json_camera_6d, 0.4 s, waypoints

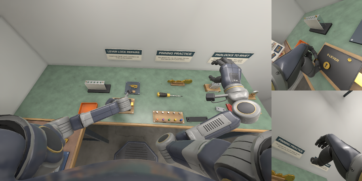R 382 -100 516, 9 -31 95, 7 -95 -31, 50, tips 15 14 124, 21 79 126, 4 79 125, -12 80 122, -28 82 109. L -152 121 754, 0 53 85, 86 43 -27, 0, tips 18 -35 106, 20 -56 108, 6 -45 63, -10 -43 56, -22 -42 51. Base. Head 3 58. Camera 739, 0 -53 -85
{"right": {"position": [0.382, -0.100, 0.516], "rotation": [-0.994, -0.092, 0.059, 0.069, -0.947, -0.313], "gripper": 0.050, "thumb": [0.015, 0.014, 0.124], "index": [0.021, 0.079, 0.126], "middle": [0.004, 0.079, 0.125], "ring": [-0.012, 0.080, 0.122], "little": [-0.028, 0.082, 0.109]}, "left": {"position": [-0.152, 0.121, 0.754], "rotation": [0.505, -0.734, 0.455, 0.863, 0.428, -0.268], "gripper": 0.000, "thumb": [0.018, -0.035, 0.106], "index": [0.020, -0.056, 0.108], "middle": [0.006, -0.045, 0.063], "ring": [-0.010, -0.043, 0.056], "little": [-0.022, -0.042, 0.051]}, "base": [0.000, 0.000, 0.000], "head": [0.055, 1.012]}

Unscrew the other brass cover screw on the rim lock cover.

{"right": {"position": [0.380, -0.099, 0.514], "rotation": [-0.994, -0.091, 0.060, 0.068, -0.947, -0.314], "gripper": 0.050, "thumb": [0.015, 0.014, 0.124], "index": [0.021, 0.080, 0.126], "middle": [0.004, 0.079, 0.125], "ring": [-0.012, 0.080, 0.122], "little": [-0.027, 0.082, 0.109]}, "left": {"position": [-0.155, 0.119, 0.755], "rotation": [0.987, -0.141, 0.082, 0.163, 0.841, -0.516], "gripper": 0.006, "thumb": [0.018, -0.032, 0.106], "index": [0.019, -0.062, 0.108], "middle": [0.006, -0.045, 0.069], "ring": [-0.010, -0.041, 0.062], "little": [-0.021, -0.039, 0.054]}, "base": [0.000, 0.000, 0.000], "head": [0.055, 1.012]}
